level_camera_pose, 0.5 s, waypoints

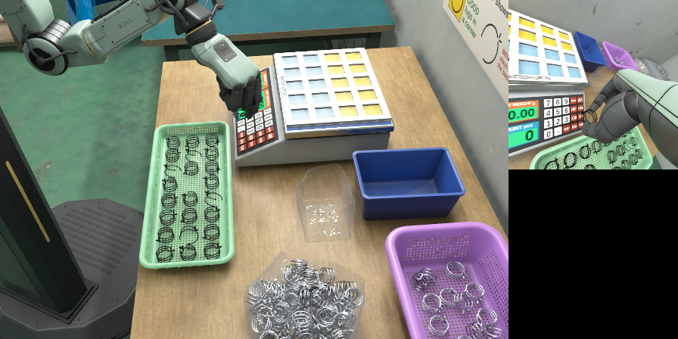R -55 676 855, 0 100 0, 78 0 -63, 14, tips 19 34 148, 20 79 150, 8 53 78, -13 50 70. Base. Camera 822, -3 71 70, 100 4 0
R486669464500600500578500437014t500500500i500500500m500500500r500500500 B500500500

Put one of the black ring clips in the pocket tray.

R510662482499600500581500441000t500505499i501494499
